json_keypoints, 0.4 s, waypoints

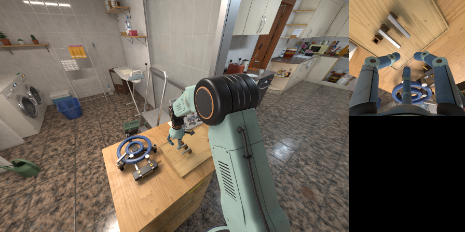R 491 -39 130, 0 0 -100, -42 91 -1, 35, tips 0 -25 146, 22 13 147, -21 13 146. Base. Camera 50 174 713, 74 -33 -59, -41 -91 0
{"arm": {"points": [491.2, -38.5, 249.7, 503.0, -63.8, 129.8, 479.9, -14.3, 129.5], "thumb": [0.0, -25.2, 146.4], "index": [22.5, 13.0, 146.9], "middle": [-21.4, 12.6, 146.2]}, "base": [0.0, 0.0, 0.000]}

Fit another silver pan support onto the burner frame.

{"arm": {"points": [478.9, -108.2, 217.7, 495.9, -128.9, 97.5, 460.8, -86.4, 97.8], "thumb": [0.0, -26.1, 146.3], "index": [22.4, 12.9, 147.0], "middle": [-21.0, 12.1, 145.9]}, "base": [-0.5, 0.4, 0.000]}
